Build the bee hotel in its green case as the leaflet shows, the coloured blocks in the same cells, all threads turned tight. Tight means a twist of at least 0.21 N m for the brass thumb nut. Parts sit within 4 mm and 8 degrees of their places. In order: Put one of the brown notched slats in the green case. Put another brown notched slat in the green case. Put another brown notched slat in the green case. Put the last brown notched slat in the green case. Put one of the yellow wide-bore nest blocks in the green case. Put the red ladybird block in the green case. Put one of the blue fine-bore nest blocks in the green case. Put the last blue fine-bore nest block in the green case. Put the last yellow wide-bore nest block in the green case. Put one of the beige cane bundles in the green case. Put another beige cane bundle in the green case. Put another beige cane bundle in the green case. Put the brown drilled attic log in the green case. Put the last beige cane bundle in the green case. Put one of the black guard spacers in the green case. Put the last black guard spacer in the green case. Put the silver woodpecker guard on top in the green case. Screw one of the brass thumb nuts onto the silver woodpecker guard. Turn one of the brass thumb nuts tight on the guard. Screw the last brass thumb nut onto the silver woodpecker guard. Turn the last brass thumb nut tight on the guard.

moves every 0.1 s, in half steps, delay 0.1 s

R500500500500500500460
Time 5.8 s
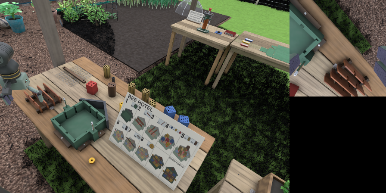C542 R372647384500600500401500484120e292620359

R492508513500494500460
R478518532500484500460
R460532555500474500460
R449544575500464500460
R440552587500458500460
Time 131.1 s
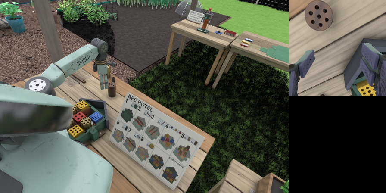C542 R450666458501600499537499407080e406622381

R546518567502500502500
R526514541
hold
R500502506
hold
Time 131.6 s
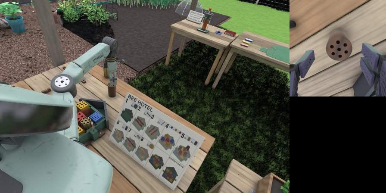C542 R456668468500600499537500407080e419624388

hold
R500526496
R500548492
R498556494
R500544498
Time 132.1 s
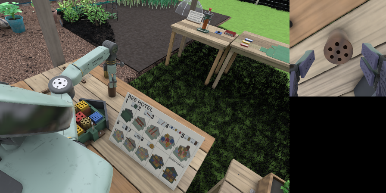C542 R456675467500600500537500407080e416626388

R500524500
R500510500
hold
hold
R500500500500500500471
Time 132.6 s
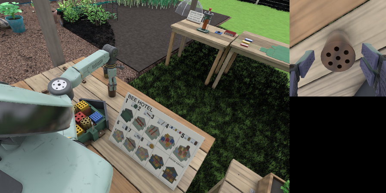C542 R456679467500600500537500407080e415629388

hold
hold
hold
hold
hold
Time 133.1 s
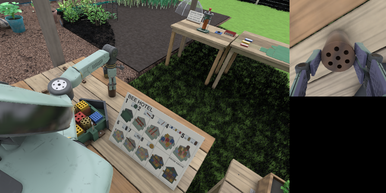C542 R456679467500600500537500407055e415629388

R500494500
R500468500
R500436496500498498500
R495406478502488498500
R488394457500476500500
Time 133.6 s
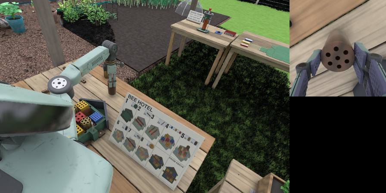C542 R456668466501600500539500408055e415623386

R480402425500458500500
R474430397498442500500
R467466382498434500500
R465488376498430498500
R467504380498432498500
